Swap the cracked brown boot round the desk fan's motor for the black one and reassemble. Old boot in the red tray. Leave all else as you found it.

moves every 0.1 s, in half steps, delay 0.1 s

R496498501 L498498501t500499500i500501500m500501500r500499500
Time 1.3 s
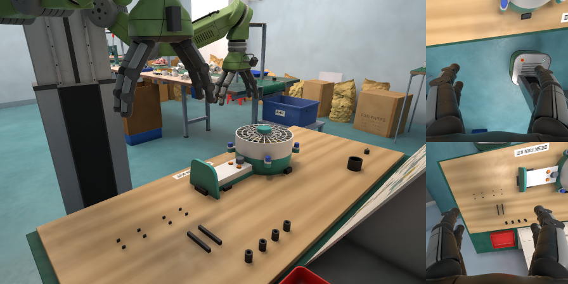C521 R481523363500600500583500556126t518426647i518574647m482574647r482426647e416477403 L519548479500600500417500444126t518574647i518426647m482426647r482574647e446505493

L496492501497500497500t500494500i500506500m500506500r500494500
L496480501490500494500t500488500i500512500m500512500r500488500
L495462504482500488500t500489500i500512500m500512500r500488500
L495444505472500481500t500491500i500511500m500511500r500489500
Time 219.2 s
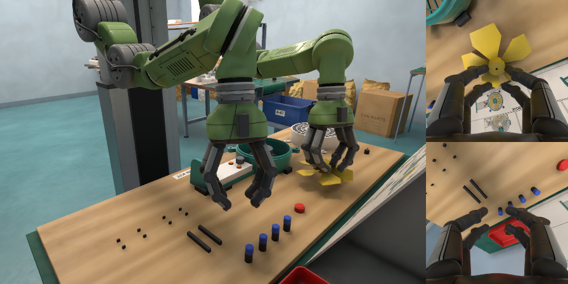C521 R509559346503598479599500513030t518477647i518523647m482523646r482477647e454514413 L566570392503598479599500516025t519520647i518478646m482483646r482517646e522514470

R502500504 L497496503i500502500r500502501
R513504509500490500500 L493486508t500498500i500503499r500501500
R529508518500478500500 L487470512i500505499r500499500
R554516532500460500500 L474448520i500504499r500499500
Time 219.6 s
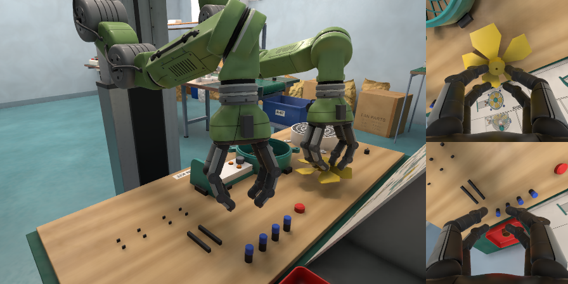C521 R513561348504598480598500521030t518477647i518523647m482523646r482477647e455514413 L565566393503598479599500516026t519520647i518478647m482482646r482519646e521515471

R578522545500442500500 L462432528
R593528552500432500500 L451430537i500502499r500501500
R597530556498430499500 L442440545m500499500
R590528552500434497500 L430464553
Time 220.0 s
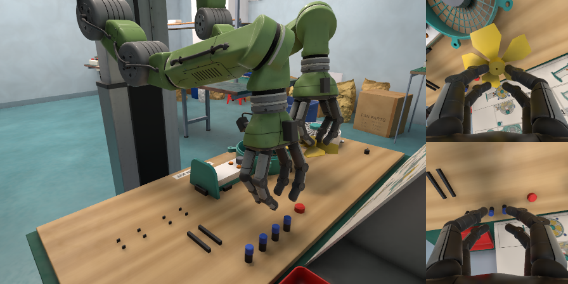C521 R532567358512598484577501564030t518477647i518523647m482523646r482477647e463512415 L555552401504598478599500516026t519520647i518478647m482482646r482519646e515516478

R577522546500442497500 L423488557i500502500r500501500
R555516535500458497500 L426506554
R533510523500472497500 L435516547
R518504513500484497500 L453516533t500499499
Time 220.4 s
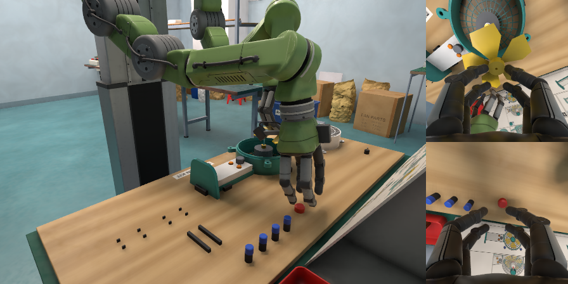C521 R545571366517598489552500586030t518477647i518523647m482523646r482477647e469509415 L539552412504598479599500516026t519520647i518478647m482481646r482519646e506521490

R512500508501490498500 L469512520m500499500
R506502505500494500500 L481508513
L488506508t500498500i500504499m500501500
R500500503500498500500 L493502505t500495499i500507498m500504499r500496499
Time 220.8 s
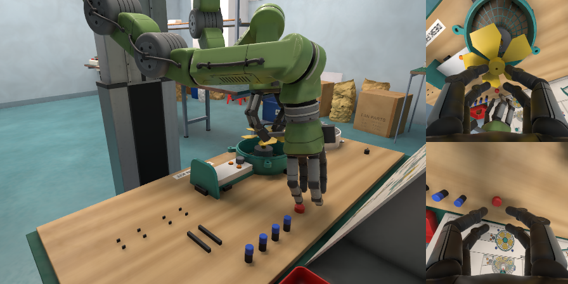C521 R547572368518598490547500588030t518477647i518523647m482523646r482477647e470509415 L535555415503598479599500516026t519520647i518478647m482481646r482519646e504522494

L496500505i500508497m500506498r500495498
R499498502 L497500503i500507498m500504499r500496499
L497500503t500496499i500505499m500501500r500499500
Lt500497499i500504499m500498501r500502501
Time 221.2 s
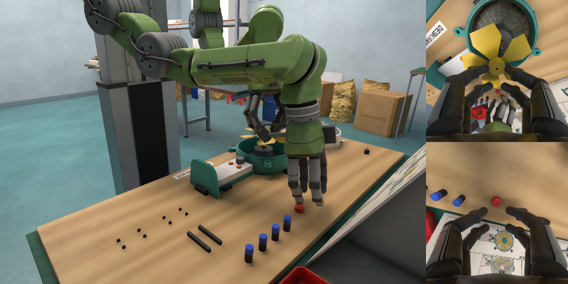C521 R548572368518598490547500589030t518477647i518523647m482523646r482477647e471508415 L534555416503598479599500516025t519520647i518479647m482485645r482515645e504522495

Li500503499m500497501
Lt500498499r500503501
Li500503499
R499498502 Lm500498500
hold
Li500502499r500501500
R499498502 Li500503499
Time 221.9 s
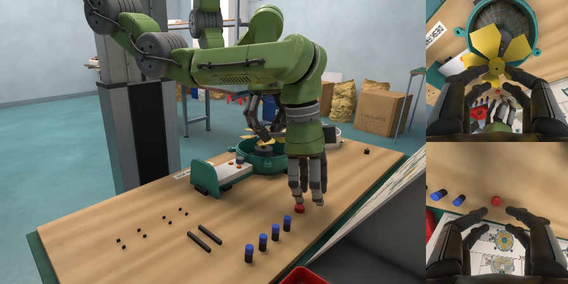C521 R548572368518598490547500588030t518477647i518523647m482523646r482477647e471508415 L534555416503598479599500516025t519520647i518478647m482482646r482519646e503522495

Li500505499m500501500r500499500
Lt500496499i500507498m500503499r500497499
Lt500495499m500504499r500496499
Lt500496499r500498499
R499502502 L498498506i500505499m500501500
R499508502 L499500513t500497499i500504499m500499500r500502500
R497516500 L501502520i500503500m500498501r500502501
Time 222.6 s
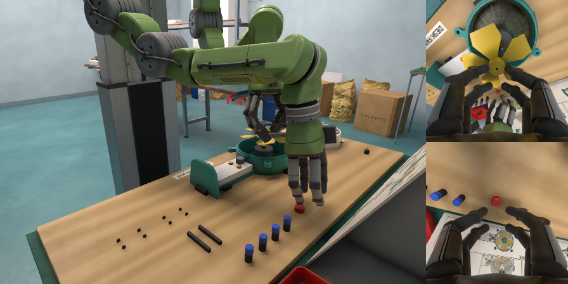C521 R548572368518598490547500588030t518477647i518523647m482523646r482477647e471508415 L534555417503598479599500516025t519520647i518479646m482485645r482516645e503523496

R497522500 L504502525t500498499m500497501r500502501
R496524502 L503502524r500502501
R497522500t500502500i500498500m500498500r500503500 L503504518501500498500i500503499
R497514500t500505500i500495500m500495500r500506500 L501506511t500498500
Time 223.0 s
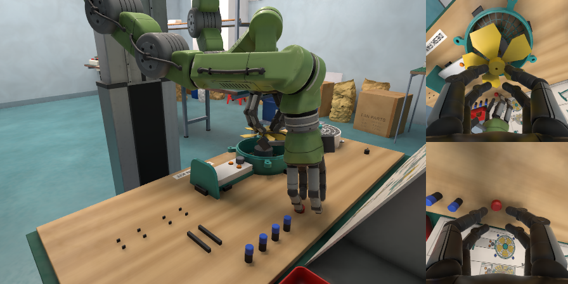C521 R548577368518598491547500588030t518477647i518523647m482523646r482477647e471509414 L535556421503598479599500516026t519520647i518478647m482482646r482518646e502523499

R497508500 L499508504
R499502502t500505500i500495500m500495500r500505500 L499510502m500499500r500501500
Rt500501499i500498499m500498499r500503499 L499512502
Rt500505498i500492498m500493498r500508497 L499518502
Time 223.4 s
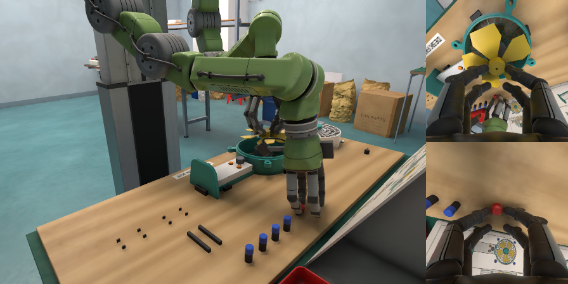C521 R548579368518598491547500588020t518483647i518519647m482518646r482483647e471509414 L535558422504598480599500516026t519520647i518478647m482482646r482519646e502524500

Rt500509497i500487495m500488496r500513495 L499520502
Ri500488496 L499518502
L497516500
R499490502 L497510500
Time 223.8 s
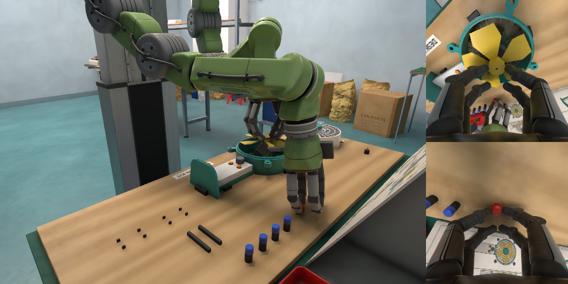C521 R548579367518598490547500588016t518484646i518516646m482508643r482494643e471509414 L535562422504598480599500516026t519520647i518478647m482481646r482520646e501525501

R499482502t500504498i500493498m500503501r500497501 L499506502
R497466500 L499504502
R496454502t500504499m500502501
R499460502t500506498i500491497m500498499r500502500
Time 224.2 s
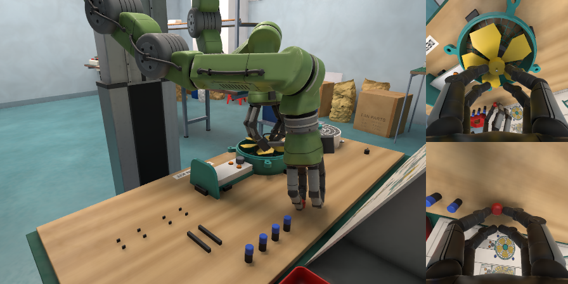C521 R548574367518598490547500588017t518484646i518517646m482510644r482492643e470509415 L535564422504598480599500516026t519520647i518478647m482481646r482520646e501525501

R499474502t500510497i500486495m500493497r500507498
R499484502t500510496r500507497
R499490502r500505498
R497492500t500508498i500489497m500498500r500502500 L499500502
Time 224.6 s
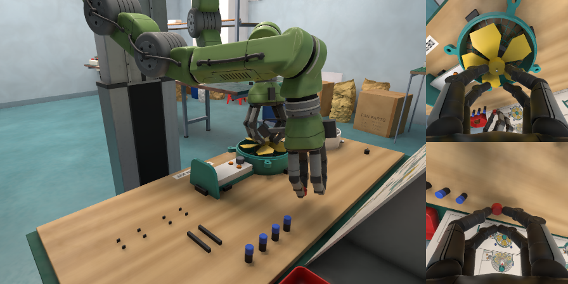C521 R547569368518598490547500588016t518484646i518516646m482507643r482495643e470508415 L535564422504598480599500516026t519520647i518478647m482481646r482520646e501525501

R497494500t500506498i500490497m500500501r500500501
Ri500491497m500501500r500499500
R499498502t500504499i500493498m500502501r500497501
Rt500503499i500495499m500504501r500496501
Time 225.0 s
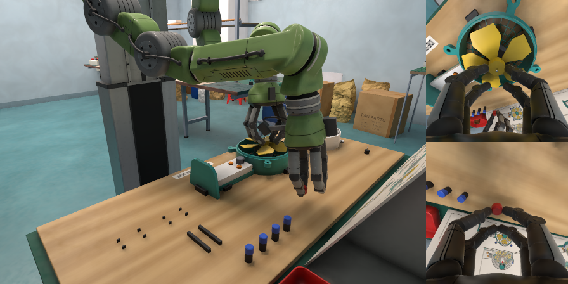C521 R547568367518598490547500588016t518484647i518517646m482509644r482493644e470508415 L535564422504598480599500516026t519520647i518478647m482481646r482520646e501525502

R499498502i500496499m500504502r500496502
Rt500502499i500497499m500504501r500496501
Rm500503501r500497501
Ri500497499
Ri500496499
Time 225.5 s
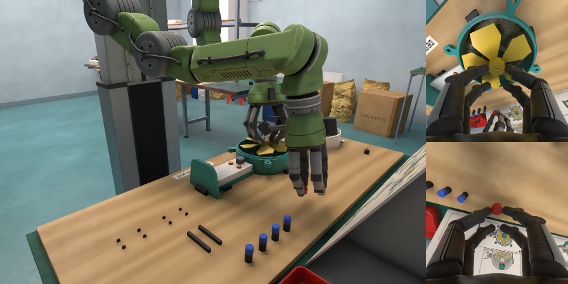C521 R547568367518598490547500588018t518484647i518517647m482514646r482488646e470508414 L535564422504598480599500516026t519520647i518478647m482481646r482520646e501525502

Rt500504498i500494498m500498499r500502499 Lt500499499i500502499
Rt500505499i500493498m500497499r500503499 Lt500499500i500501500
Rm500496499r500504499 Lt500501500i500499500
Rt500506498i500490497m500496499r500504499 Lt500501500m500498500r500502500
Rt500505498i500492497m500498499r500502499 Lt500502500i500498500m500497500r500503500
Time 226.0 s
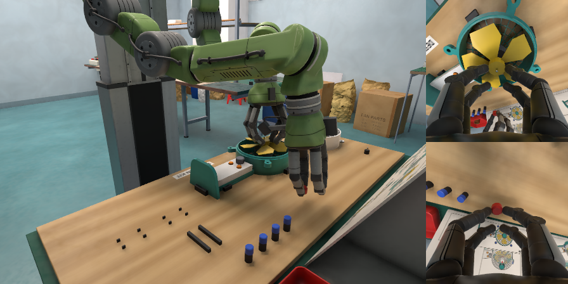C521 R547568367518598490547500588017t518484647i518517647m482511645r482491645e470508414 L535564422504598480599500516027t519521647i518477647m482481646r482520646e501525502

Rt500504498i500494498m500501500r500499500 Lt500503500i500497500m500497500r500503500
Rt500503499i500496499m500503501r500497501 Lt500506500i500495500m500495500r500505500
Ri500497499m500504501r500496501 Lt500506500i500495500m500494500r500506500
Rt500503499m500503501r500497501 Li500497500
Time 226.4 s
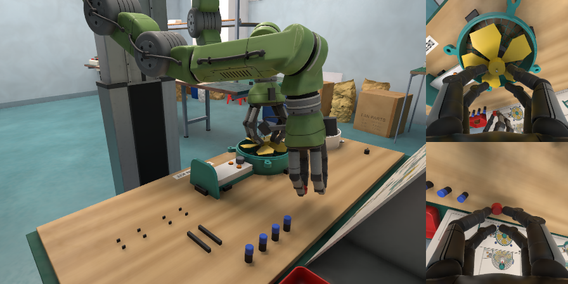C521 R547568367518598490547500588017t518484647i518517647m482512645r482490645e470508414 L535564422504598480599500516038t519527647i518473647m482476646r482525646e501525502

Rt500502499
Rt500503499i500495498 Lm500498501
Rt500504499i500494498m500499500r500501500
R497496503t500505498i500493498m500497499r500503499
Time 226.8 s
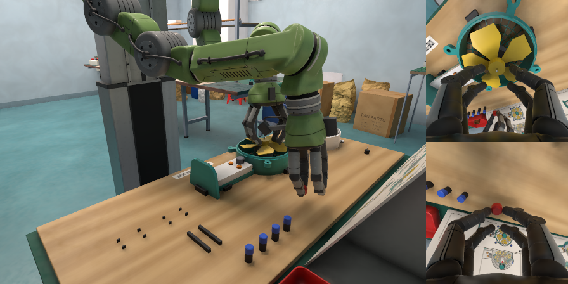C521 R547568367518598490547500588017t518484647i518517647m482513645r482489645e470508414 L535564422504598480599500516041t519528647i518472647m482472647r482528646e501525502

R497490516501496498500
R495480533501492498500
R492464560498486499500t500504499i500494498m500500501r500500501 L499490502
R491454586498480499500r500499500 L499480502
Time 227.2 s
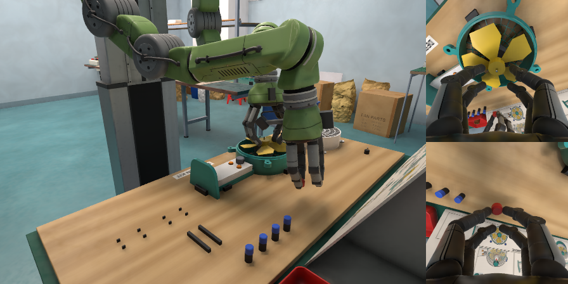C521 R547564375520598491541500591017t518484646i518517647m482511645r482491645e468511419 L535564422504598480599500516041t519528647i518472647m482472647r482528646e501525501

R488460604500478500500m500501500 L505466507499502502500
R487472614502476501500t500503499i500496499m500502500r500498500 L514456515502508501500i500499500m500499500r500501501
R488486620502476501500t500502499 L533462529504520501500
R488494623502476501500i500497499m500503501r500498501 L555474546507530501500r500501500
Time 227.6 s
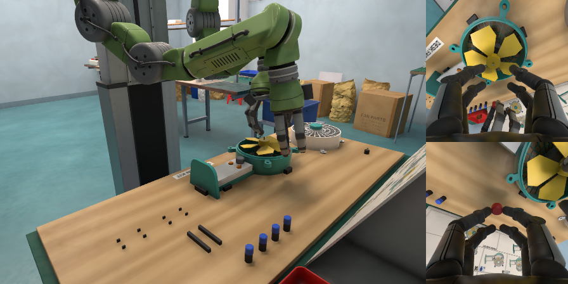C521 R544557399521598495525500597017t518484647i518517647m482513645r482489645e461515429 L539556426501598480600501509041t519528647i518471647m482471647r482529647e503523500

R486498621502476501500m500501501 L575486560510538498500
R486500613502476501500t500504499i500494498m500499500r500501500 L585496570510544498500
R488502586502480501500t500505499i500493498m500497499r500503499 L590502574510548498500
R492500557502486501500 L588502575511548496500
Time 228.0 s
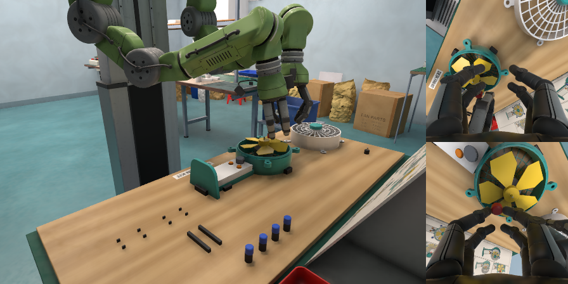C521 R541557422521598498508500600017t518484647i518517647m482513646r482490645e455518438 L557554440496599487597501476041t519528647i518471647m482471647r482529647e507517499

R496500529500492500500i500494498m500499499r500501499 L588502575511548494500
R498500509t500503499i500495499m500501501r500499501 L586504575509548492500
Ri500496499m500502501r500497501 L575516569509548492500
Rt500502499i500497499m500503501 L565526560509544492500
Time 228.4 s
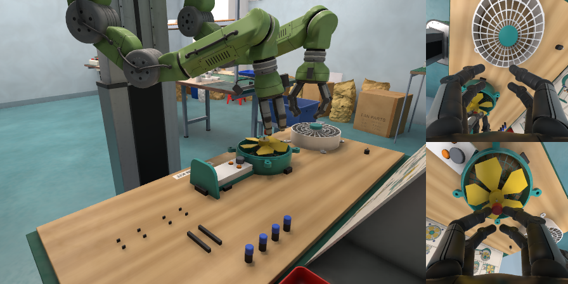C521 R541557426521598499505500600017t518484647i518517647m482512646r482490645e455518439 L576556457496600495582500443041t519528647i518471647m482471647r482529647e514513499

L545524542507534492500
Rr500498500 L526520525505524494500
Rt500502499i500497499m500501500 L514514515504514495500
L506508508501508496500
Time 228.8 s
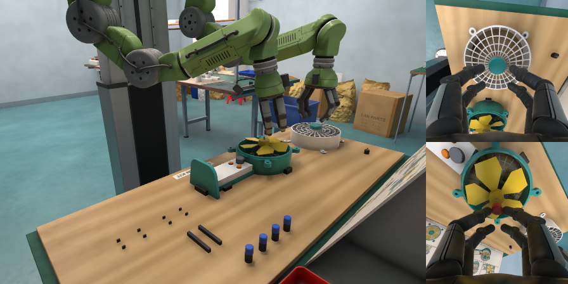C521 R541557426521598499505500600018t518484647i518517647m482514646r482487645e455518439 L583561464498600499570500428041t519528647i518471647m482471647r482529647e517513499

Rt500503499i500495498m500499499r500501500 L502504504501504496500
Rt500505499i500492498m500496499r500504499 L500502503501502498500
Rt500506498i500491497m500494498r500506498 L500500503500502500500
hold
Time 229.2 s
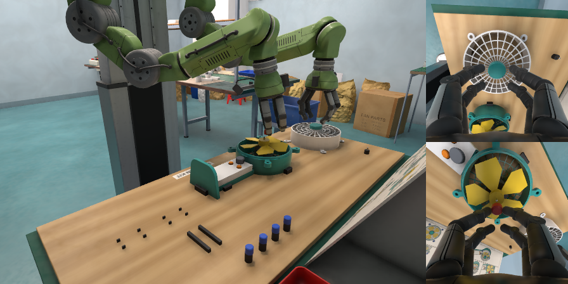C521 R541557426521598499505500600017t518484647i518517647m482511645r482490645e455518439 L584562464499600499568500426041t519528647i518471647m482471647r482529647e517513500

Rt500505498i500493498m500499500r500501500
Rt500504499i500495498m500502501r500498501 L497498500501500498500
Rt500503499i500496498m500504501r500497501
Rt500502499i500496499r500497501
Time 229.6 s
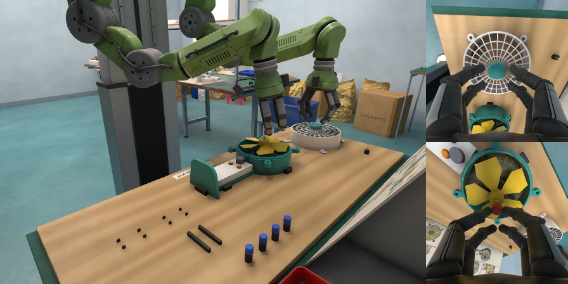C521 R541557426521598499505500600017t518484647i518517647m482511645r482491645e455518439 L584562465500600500567500426041t519528647i518471647m482471647r482529647e517513499

Ri500497499m500503501r500497501
Rm500502501
Rt500503499i500495499m500500501r500499500
Rt500504498i500494498m500498499r500502499
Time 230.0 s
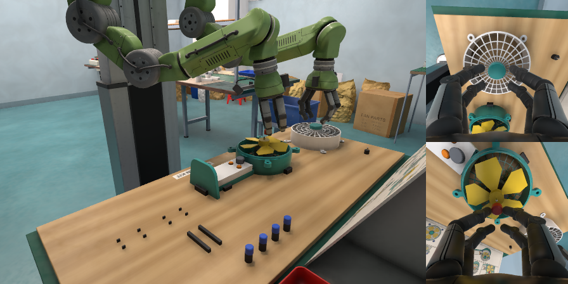C521 R541557426521598499505500600017t518484647i518517647m482514646r482488645e455518439 L584562465500600500567500426041t519528647i518471647m482471647r482529647e517513499

Rt500504499
Rr500502500
Rt500505498i500492497m500497499r500503499
Ri500493498m500498500 L496498499
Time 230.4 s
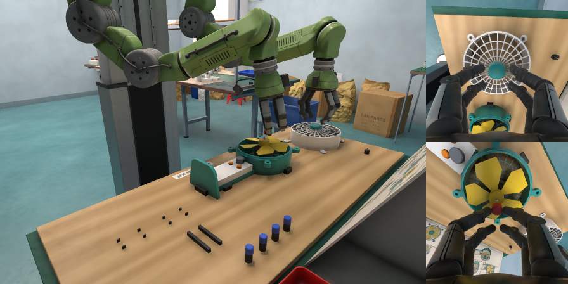C521 R541557426521598499505500600017t518484647i518517646m482511645r482491645e455518439 L584562465500600500567500426041t519528647i518471647m482471647r482529647e517513499

R496498499t500504498i500494498m500499500r500501500
Rt500504499m500501501r500499501
hold
Rm500501500
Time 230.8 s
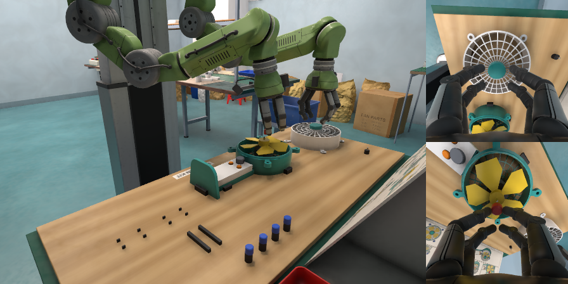C521 R541557426521598499505500600017t518484647i518517647m482511645r482491645e455518439 L584562464500600500567500426041t519528647i518471647m482471647r482529647e517513499

Rt500503499i500496499m500502500r500498500
Rm500503500
Ri500497500m500503501r500497501
Ri500497499
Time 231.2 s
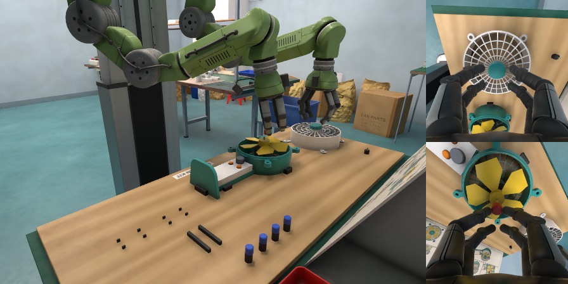C521 R541557426521598499505500600017t518484647i518517647m482513645r482489645e455518439 L584562464500600500567500426041t519528647i518471647m482471647r482529647e517513499

Ri500495498m500499500r500501500
R496500502r500501499 L497500500
R494502500m500499500r500501500 L497506500
R492504501503500500500 L499514502
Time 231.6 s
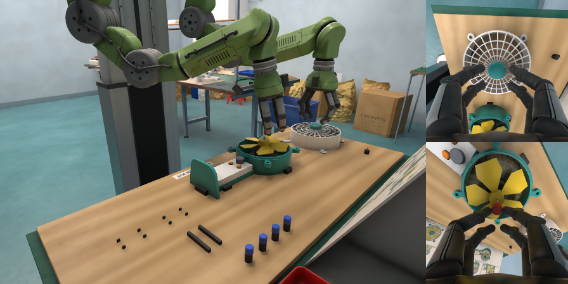C521 R541557426521598499505500600017t518484647i518517647m482513646r482489645e454518439 L584563464500600500567500426041t519528647i518471647m482471647r482529647e516513499

R489504501 L499524502500502500500
R489506501500500500500 L499526502t500494500i500505500m500505500r500496500
R492506501i500496499 L499520502i500506500m500506500r500495500
R493506502m500501500r500499500 L499512502t500494500i500506500m500506500r500495500
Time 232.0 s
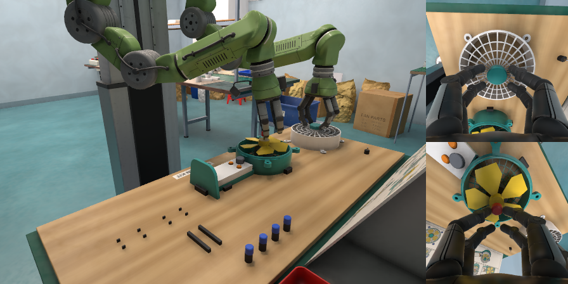C521 R539559426521598499505499600017t518484647i518517647m482513646r482489646e453519439 L584568465499600500567500426034t519524647i518474647m482474647r482526646e516515500

R496506502t500502499i500497499 Lt500494499i500506499m500506499r500495500
R497506500r500498500 Lt500494500i500506500m500506500r500495500
R497506500r500499500 Lt500494500i500505500m500506500r500495500
R497504500t500504499i500494498m500498499r500502499 Lt500501500i500505500m500505500r500495500
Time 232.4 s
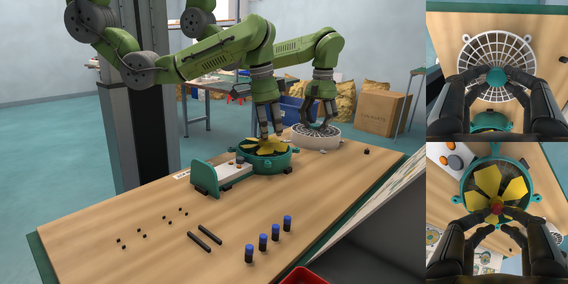C521 R539561426521598500505499600018t518483646i518517647m482514646r482488646e452520439 L584569465500600500567500426023t519518647i518480647m482480647r482521646e516516500

R499502502t500507498i500490497m500494498r500506498 Lt500501499i500500499m500500499r500495500
Ri500489497m500493498r500507498 Lm500500499r500495500
R497500500i500491497m500496499 Lt500491497i500509497m500509497r500493497
Rt500505498i500493498m500501500r500500499 Lt500485495i500519493m500519493r500484493
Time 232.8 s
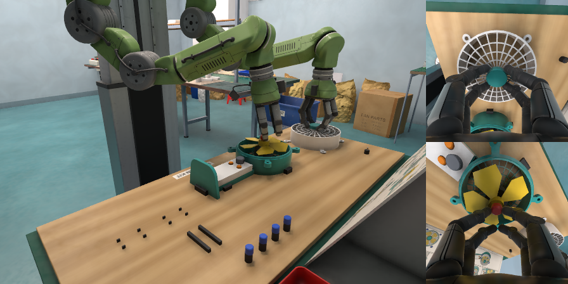C521 R539561426521598499505500600016t518484647i518516647m482508644r482494644e452520439 L584569465500600500567500426023t519519646i518480646m482481646r482517647e516516500

Rt500504499i500495498m500503501r500497501 Lt500486495i500520493m500520493r500483493
Rt500503499i500496498m500504501r500496501
Rt500502499i500497499m500501500r500498501 L497496500t499484494i500522491m500522491r500480491
Rt500501500i500499500m500499500r500502500 L497490500t499483493i500524490m500523490r500478490
Rt500499500i500501500r500502499 L497482500t499482492i500524489m500523489r500477489
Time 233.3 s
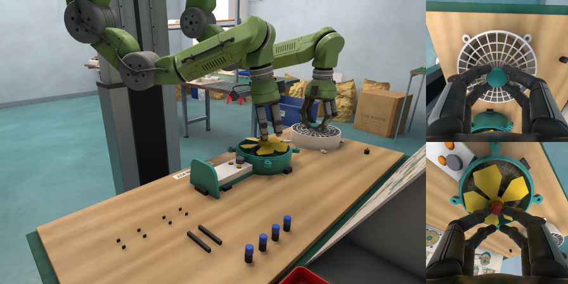C521 R539561426521598499505499600017t518483647i518517647m482511645r482491645e452520439 L584569465500600500567500426016t520516646i518483646m482484646r482516646e516515500

Rt500499500i500501500m500500499r500500499 L497470500i500524489m500524489r500476489
R497498500t500498500i500502500m500502500 L497458500i500525488
R497494500t500497500i500503500m500503500r500497500 L499450502t498480491i500528487m500527487r500473487
R497490500i500502500 L499452502t498479490i500530485m500529485r500471485
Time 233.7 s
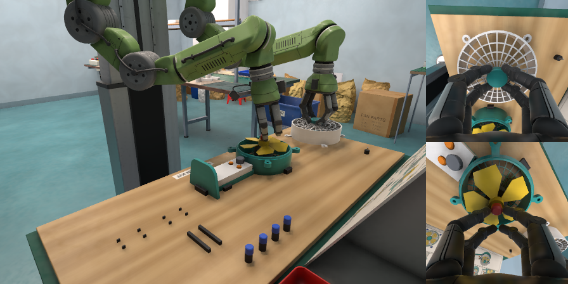C521 R539561426521598500505499600021t518481647i518519647m482511644r482491644e452520439 L584561465500600500567500426015t520515646i518484646m482485646r482516645e517512500

R498486499t500500499i500501500m500505501r500493502 L497464500
R498484499t500506500i500495500m500500502r500499503 L497476500
R497488500t500505500 L498488499r501472486
R497492500t500505500i500495500
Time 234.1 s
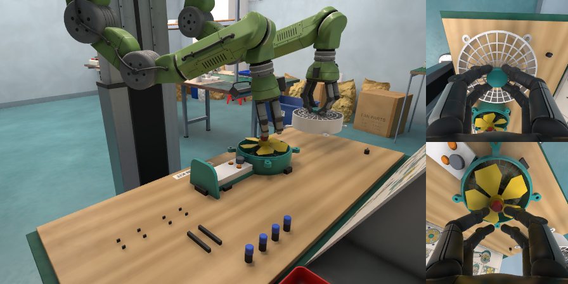C521 R539558426521598499505499600019t518483647i518518647m482514646r482487646e453519439 L584555465500600500567500426015t520515646i518484646m482485646r482516645e517510499

Rt500505500i500494500m500496500r500505500 L497498500
Rt500505500i500495500m500495500r500506500
Rt500505500i500494500m500495500r500506500
Rt500505500i500494500m500495500r500505500
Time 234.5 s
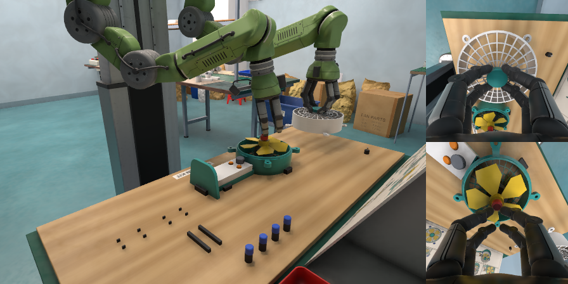C521 R539558426521598499505499600006t518489647i518512647m482510647r482492647e453519439 L584555465500600500567500426015t520515646i518484646m482485645r482516645e517510499

Rt500505500i500494500m500495500
Rt500501500i500498499m500498499r500503499
R497502500t500507497i500488495m500488495r500513494
R497504500t500515492i500477488m500477488r500523487 Li501530484m501529485r501472486
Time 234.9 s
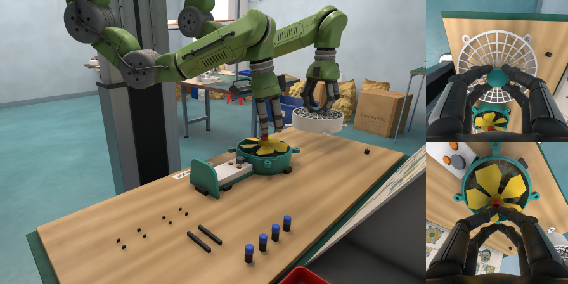C521 R539558426521598499505499600000t518493647i518507647m482508647r482494647e453519439 L584555465500600500567500426015t520515646i518484646m482485645r482516645e517510499

R497508500t500520489i500472484m500471483r500529482 Li501530485m501529485r501472487
R496512502t500514493i500481490m500478489r500523488 Li501530485m501529485r501473487
R496516502t500509496i500487494m500485493r500517492 Li501530484m501529485r501473486
R496518502t500505498i500494498m500491497r500510496 Li501530484m501528485r501472486
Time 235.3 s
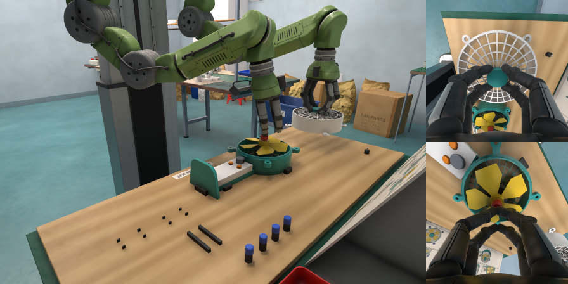C521 R539558426521598499505500600000t518494646i518504645m482506646r482496647e453519439 L584555465500600500567500426014t520515646i518484646m482485645r482516646e517510499

R496520502i500494497m500491496 Li501529484m501528485r501472486
Li502529484m502528485r502472486
R494514500i500494498r500511495 Lt498479489i502529484m502528485r502472486
R492508501501500498500 Li502529485m502528485r502472486
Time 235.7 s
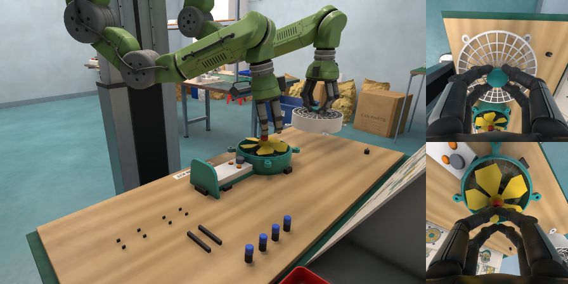C521 R539559426521598499505500600000t518493646i518504645m482507647r482495647e453519439 L584555465500600500567500426014t520515646i518485645m482485645r482516646e518510499

R483498501501500493500 Li502529485m502528485r502472486
R469492502499500486500i500495499m500491496r500510496 Li502529485m502528485r502472487
R451490505499502477500t500499499i500501500m500499498r500501498 Li502529485m502529485r502473487
R446488503498500475500t500491500i500510500m500508499r500490499 Li502529485m502529485r502473487
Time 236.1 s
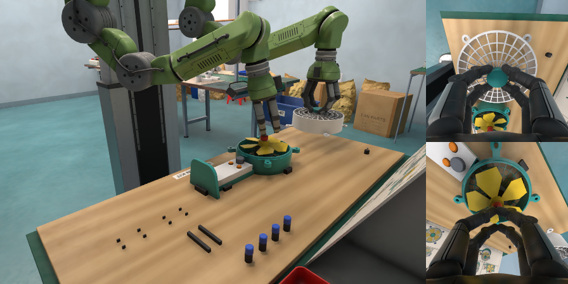C521 R535558426528596499505500600000t518494646i518506646m482507647r482495647e442523440 L585555465500600500567500426014t520515646i518484645m482485645r482516646e517510499

R458492503499500480500t500487500i500514500m500512499r500485499 Li502529485m502528485r502472486
R475496502499500486500i500513501 Lt497479490i502529485m502528485r502472486
R486498501499500492500m500507501 Li502529485m502528485r502472487
R492498501 Li502529485m502529485r502473487
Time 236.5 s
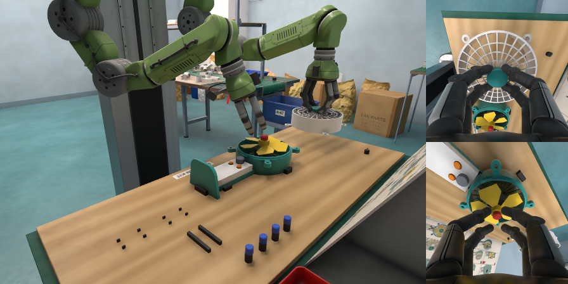C521 R528556427541591498505500600021t518481646i518518646m482518646r482482646e431525442 L584555465500600500567500426014t520515646i518484645m482485645r482516646e518510499

Li502529485m502529485r502473487
R496500502500500497500m500501500 Li502529485m502529485r502472486
R495500503 Li502529485m502528485r502472486
Li502529485m502528485r502472486
